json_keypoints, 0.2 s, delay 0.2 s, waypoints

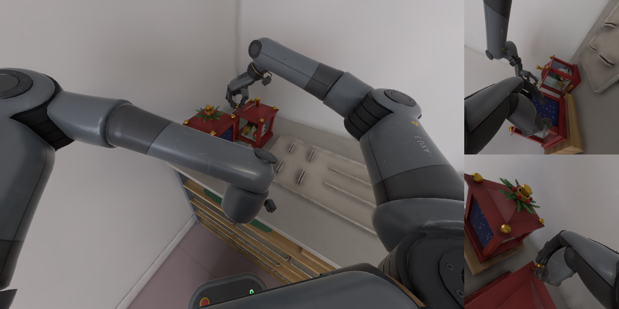R 721 -147 189, 14 -4 -99, 34 94 1, 9, tips 17 34 123, 25 59 124, 6 61 124, -14 42 57. L 456 -86 145, 61 21 -76, -74 48 -46, 17, tips 17 -23 124, 25 -69 125, 6 -44 75, -13 -40 67. Base. Camera 129 -15 520, 68 -13 -72, -18 -98 0
{"right": {"points": [704.9, -142.5, 307.9, 716.2, -161.1, 189.0, 726.1, -133.5, 189.3], "thumb": [16.5, 34.3, 123.0], "index": [24.6, 59.4, 124.4], "middle": [5.6, 60.9, 124.2], "ring": [-13.5, 42.5, 56.7]}, "left": {"points": [382.8, -111.3, 236.3, 442.7, -77.0, 136.4, 469.9, -94.7, 153.4], "thumb": [17.0, -23.1, 123.8], "index": [25.5, -68.7, 124.7], "middle": [5.6, -43.8, 75.2], "ring": [-13.1, -40.4, 66.8]}, "base": [0.0, 0.0, 0.000]}

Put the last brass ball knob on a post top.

{"right": {"points": [701.8, -143.2, 305.3, 714.7, -157.4, 186.4, 721.5, -138.6, 186.6], "thumb": [16.5, 41.0, 121.1], "index": [24.8, 58.8, 123.6], "middle": [5.6, 55.9, 122.2], "ring": [-13.3, 40.9, 58.0]}, "left": {"points": [382.8, -111.4, 236.6, 442.7, -76.8, 136.9, 469.9, -94.7, 153.8], "thumb": [17.1, -23.1, 123.0], "index": [25.3, -68.9, 124.7], "middle": [5.6, -43.8, 75.3], "ring": [-13.2, -39.7, 66.4]}, "base": [0.0, 0.0, 0.001]}
